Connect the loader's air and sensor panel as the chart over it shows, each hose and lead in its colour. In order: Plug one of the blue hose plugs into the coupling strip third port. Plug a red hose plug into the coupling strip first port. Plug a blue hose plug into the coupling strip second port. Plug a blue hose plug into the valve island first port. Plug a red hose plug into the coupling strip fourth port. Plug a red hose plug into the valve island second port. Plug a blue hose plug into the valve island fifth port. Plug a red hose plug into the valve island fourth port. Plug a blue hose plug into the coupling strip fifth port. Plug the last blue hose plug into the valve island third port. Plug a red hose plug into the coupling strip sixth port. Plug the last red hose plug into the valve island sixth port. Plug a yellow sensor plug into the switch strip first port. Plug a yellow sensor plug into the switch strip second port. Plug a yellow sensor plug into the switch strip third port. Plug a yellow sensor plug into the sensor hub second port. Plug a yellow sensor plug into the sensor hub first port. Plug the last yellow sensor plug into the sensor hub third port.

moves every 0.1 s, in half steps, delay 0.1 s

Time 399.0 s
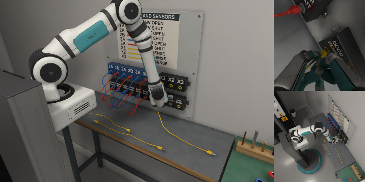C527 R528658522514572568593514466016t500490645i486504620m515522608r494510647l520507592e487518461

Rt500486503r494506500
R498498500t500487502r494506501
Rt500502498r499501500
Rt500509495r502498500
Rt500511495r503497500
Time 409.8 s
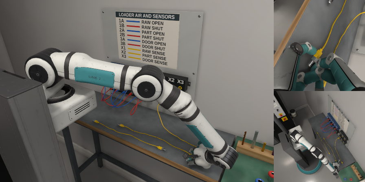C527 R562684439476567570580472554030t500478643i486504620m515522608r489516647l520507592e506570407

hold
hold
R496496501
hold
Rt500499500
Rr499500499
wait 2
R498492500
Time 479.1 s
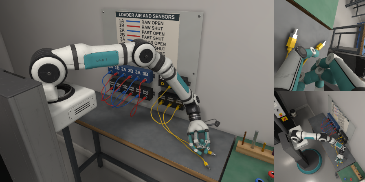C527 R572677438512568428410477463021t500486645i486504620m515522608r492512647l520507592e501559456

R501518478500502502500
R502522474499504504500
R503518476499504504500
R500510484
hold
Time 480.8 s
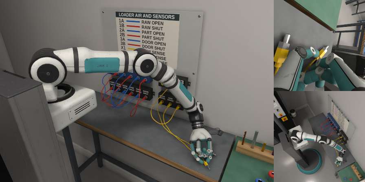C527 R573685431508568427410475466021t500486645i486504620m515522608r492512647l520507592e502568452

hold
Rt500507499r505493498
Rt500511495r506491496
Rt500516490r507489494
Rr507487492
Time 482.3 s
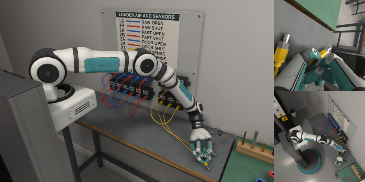C527 R573684431509568427410474465014t500491646i486504620m515522608r493507648l520507592e502565453

R485464508502484498500
R474462510502476500500
R466464513504470501500
R459466514504466501500
R458468514504464501500
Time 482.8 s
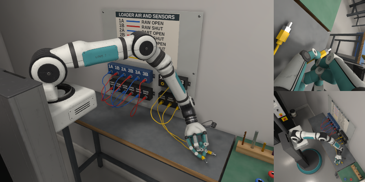C527 R567675434525570433420476445014t500492646i486504620m515522608r493507648l520507592e500544455

R457468516504464501500
R458468514506466503500
R458468514506466503500
R459468514504464503500
R458470514504464503500
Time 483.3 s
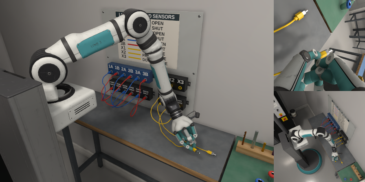C527 R556667439545573448444478420014t500493645i486504620m515522608r492506648l520507592e494525456

R458470514504464503500
R459468520504464503500
R457464528505464505500
R457462534505466507500
R456462536503466507500
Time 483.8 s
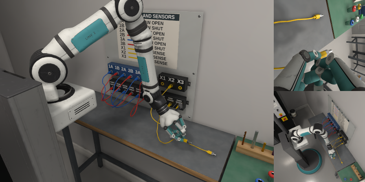C527 R545658446557576469475480405014t500493645i486504620m515522608r492506648l520507592e486510454

R456462538503464507500
R456462540503464508500
R456460540503464508500
R456462540503464507500
R458462540501464506500
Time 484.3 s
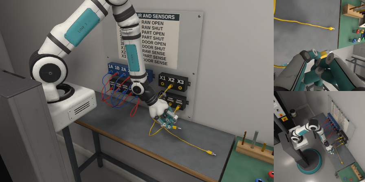C527 R533648458558581491511482402014t500492645i486504620m515522608r492506648l520507592e475497452

R459460543501464508500
R457460542501464508500
R458462540501464508500
R457462542499464508500
R459460547499464506500
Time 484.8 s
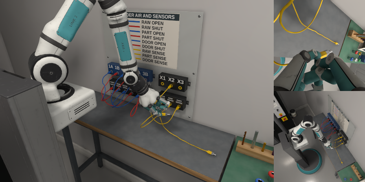C527 R521638470552585510544483412014t500493645i486504620m515522608r492506648l520507592e462486448

R464460553499464504500
R467460560502464500500
R470460568502464498500
R473460571502464498500
R486464571505464497500
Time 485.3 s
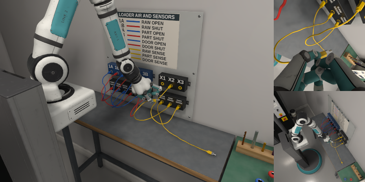C527 R511627488545585527572483433014t500493645i486504620m515522608r492506648l520507592e450480446

R498472566505464495500
R516484557505468497500
R530494547507472497500
R536502542507474497500
R540508544504476499500
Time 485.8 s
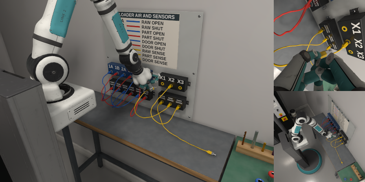C527 R514622505538582543588482456014t500493645i486504620m515522608r492506648l520507592e453482448

R542512547502482498500
R536516544502490498500
R525516536
R515510524
R508504513
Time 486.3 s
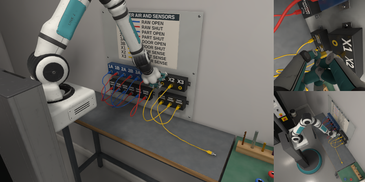C527 R523626517533581548592482466014t500492645i486504620m515522608r492506648l520507592e461488455

R504500503
hold
hold
R502498500500490500500
R504498501498482502500
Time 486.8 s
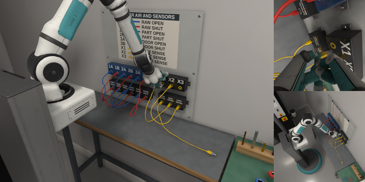C527 R524627518532581549593482469014t500493645i486504620m515522608r492506648l520507592e462489455

R504498499498478502500
R504498499498474502500
R504496499498476502500
R504498499496480501500
R500498500498488502500
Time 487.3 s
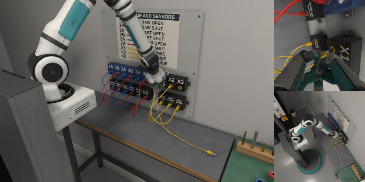C527 R525627519519583552598483491013t500493645i486504620m515522608r492506648l520507592e465490453

R498498498
hold
hold
hold
hold
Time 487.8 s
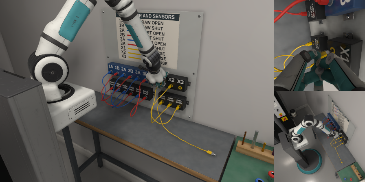C527 R525627519519583552598483492014t500492645i486504620m515522608r492506648l520507592e465490453

hold
R500498500
hold
R500498500
R502498502
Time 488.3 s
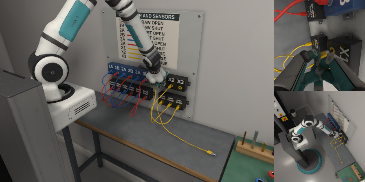C527 R525627519519583552598483492014t500493645i486504620m515522608r492506648l520507592e465491453

R502500502
R502500502
R502498502
R502498502
hold
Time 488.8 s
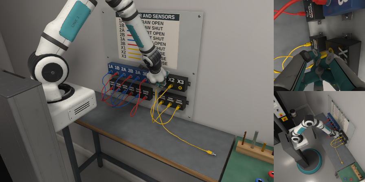C527 R526627520519583552598483492014t500493645i486504620m515522608r491506648l520507592e466491454

hold
hold
R500498500507508497500
R498498500511516496500
R498498498511520494500
R500498498509520493500
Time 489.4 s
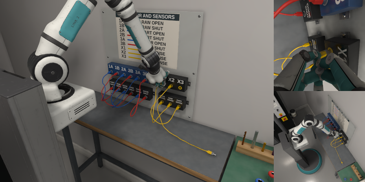C527 R526627520526580555596481481014t500493645i486504620m515522608r492506648l520507592e465491454

R500498498507512497500
hold
hold
hold
hold
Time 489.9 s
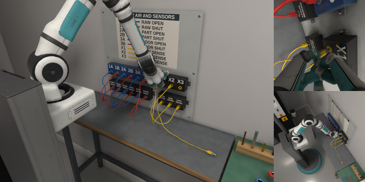C527 R526627520530578555595481476013t500492646i486504620m515522608r493505647l520507592e465491455

hold
R507496507
R514496514
R517498519
R517496521t500506495r508501497
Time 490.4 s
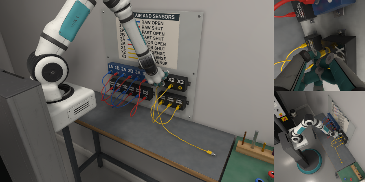C527 R527627522529578555595481476015t500491646i486504620m515522608r491504647l520507592e465491456

R517496521t500507495r512503496
R517498519t500509494r513503496
R512498514t500512492r516500493
R510498512t500514491r518497492
R507498505t500516489r518496492
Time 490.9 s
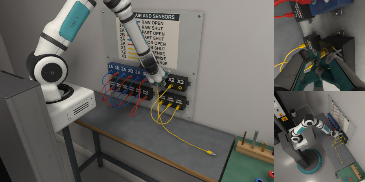C527 R527626523530578555595481476015t500492644i486504620m515522608r491507646l520507592e465492456

R502498498
R502498498
R506496501
hold
hold
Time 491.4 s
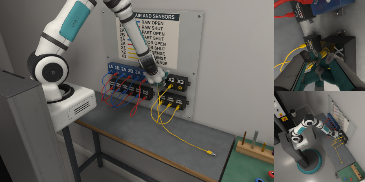C527 R527627522530578555595481476013t500495643i486504620m515522608r494509647l520507592e465491456

Rt500486503r497503500
Rr495506500
Rt500486503
Rt500495500
Rt500504497r500499500
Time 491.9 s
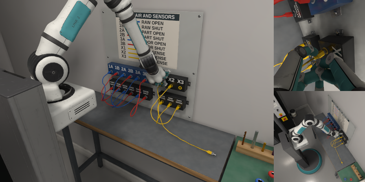C527 R528626523530578555595481476027t500481646i486504620m515522608r489515647l520507592e465491456

Rt500508495r502497500
Rt500508495
hold
Rt500503498
hold
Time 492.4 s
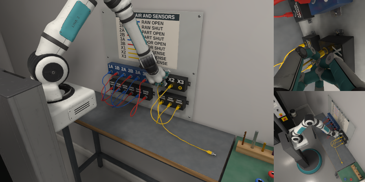C527 R528626523530578555595481476018t500491639i486504620m515522608r491512647l520507592e465491456

hold
R497490493
R494482487500502500500
R498474471500506500500
R507472454500514500500t500499501
R521482436500522500500
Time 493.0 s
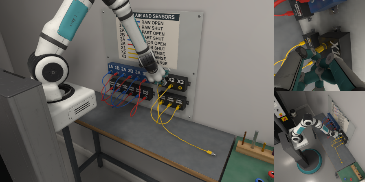C527 R529621515534578553593481468018t500491640i486504620m515522608r491512647l520507592e462487451

R533492424500530500500
R542498417500536500500t500500501
R544502418500536500500t500499501
R544508422500536498500t500499501
R543514427500538498500t500499501
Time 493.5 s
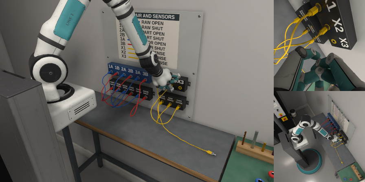C527 R540622495548577541579481442019t500490641i486504620m515522608r491512647l520507592e463486445

R541524439500538498500t500499502
R540534449501538496500t500499502
R537542453501538494500t500498502
R537544455501538494500
R537544455501538494500t500498501
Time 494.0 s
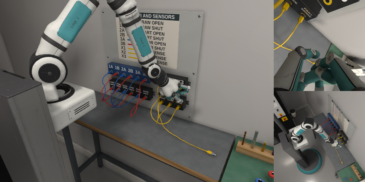C527 R552632480562575522553480418020t500487644i486504620m515522608r491512647l520507592e472493447

R535544455501538496500t500499501
R535544457499538496500t500499501
R537544457499536494500
R537544457499536494500
R537544457499538494500
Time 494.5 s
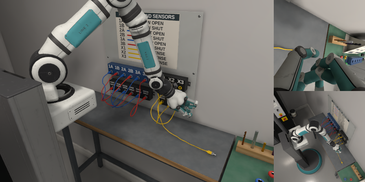C527 R563644468569573499521479405021t500486645i486504620m515522608r491512647l520507592e483505451

R536544459499538494500
R534548463499538496500
R529552468499538496500
R524558473499536496500
R517564478499536496500
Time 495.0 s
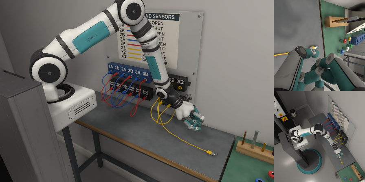C527 R572659457566570474485478404021t500486645i486504620m515522608r491512647l520507592e492522456

R513568482499536496500
R508566485498534498500
R508560487498532498500
R506542489500524498500
R503526492500514500500
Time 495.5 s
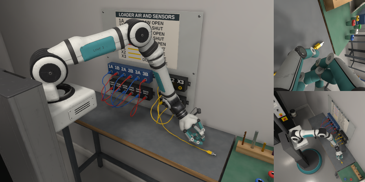C527 R575676453556568454456477413021t500486645i486504620m515522608r491512647l520507592e497542461

R501510496500506500500
hold
hold
hold
R507508493500504500500
R516518488498506502500
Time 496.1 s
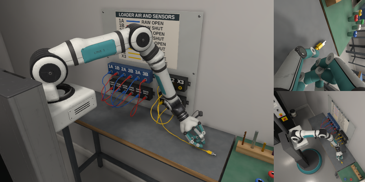C527 R575678452555568452454477414021t500486645i486504620m515522608r491512647l520507592e498546460

R518522485498506502500
R516518486498504502500
R509510491
hold
hold
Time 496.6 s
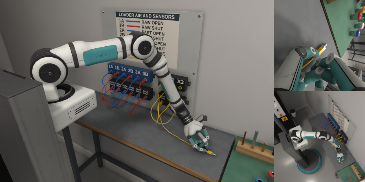C527 R579683449552568448450475417021t500486645i486504620m515522608r491512647l520507592e499552459

hold
R501506496
R503512494
R503510492
R503504494
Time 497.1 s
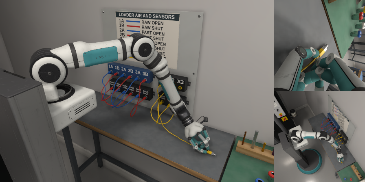C527 R580684448552568449450475417021t500486645i486504620m515522608r491512647l520507592e500554459

R501502496
hold
hold
hold
Rt500508500r505493499
hold
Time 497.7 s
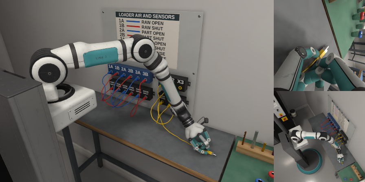C527 R581685448552568449451475417019t500488645i486504620m515522608r492511647l520507592e500555458

Rt500507500
Rt500510496r506491496
Rt500515491r507487492
Rt500515490r508485490
Rt500512492r507484490
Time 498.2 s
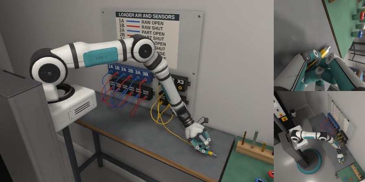C527 R581685448552568449451475417013t500494646i486504620m515522608r495510648l520507592e500555458

Rt500510493r506483490
Rt500508494r505482490
hold
hold
R498492500500498500500
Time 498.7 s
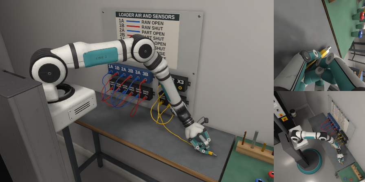C527 R580685448552568449451475417014t500492646i486504620m515522608r494508648l520507592e500555458

R496482499500496500500
R492470501500490500500
R486462500502484500500
R478456501504476503500
R471456504503470505500
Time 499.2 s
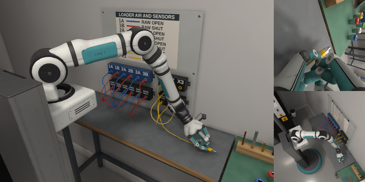C527 R578677448558569457462476411014t500492646i486504620m515522608r493508648l520507592e499543457

R467456505505466505500
R465456503505466505500
R463456503505466507500
R463458505503464507500
R465456505503464507500
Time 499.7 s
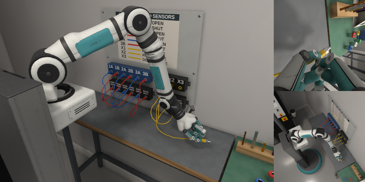C527 R569665451564574480495478403014t500492646i486504620m515522608r493507648l520507592e495524450

R466454509503464507500
R467452515503464507500
R469448522501464506500
R469444530501464506500
R469444534501464504500
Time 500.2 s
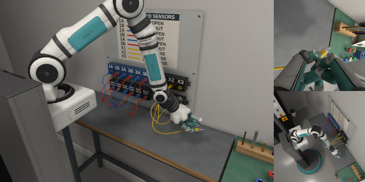C527 R560652457563578504530480407014t500492646i486504620m515522608r493507648l520507592e487507444

R469444534499462504500
R471442534499462506500
R471440534499464506500
R473442534499464504500
R474448537499466504500
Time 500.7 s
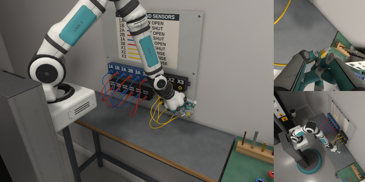C527 R551635468553581525563481425014t500492646i486504620m515522608r493507648l520507592e476494440

R477454535499468504500
R477460543500468502500
R476464555502466500500
R478470566502464498500
R481474572505462497500
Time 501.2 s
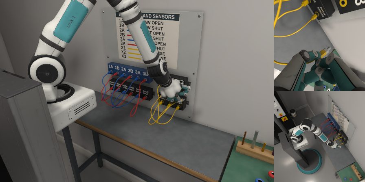C527 R545626481544581539582482446014t500492646i486504620m515522608r493507648l520507592e468488440

R488484571505468497500
R494494566502474498500
R506502557502482498500
R515510547
R517514533502498500500
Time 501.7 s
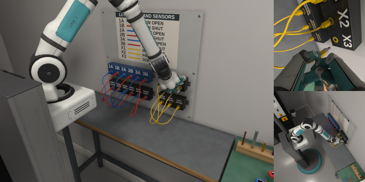C527 R545625499536580549591481463014t500492646i486504620m515522608r493507648l520507592e471491445

R513510520
R507502509
hold
hold
hold
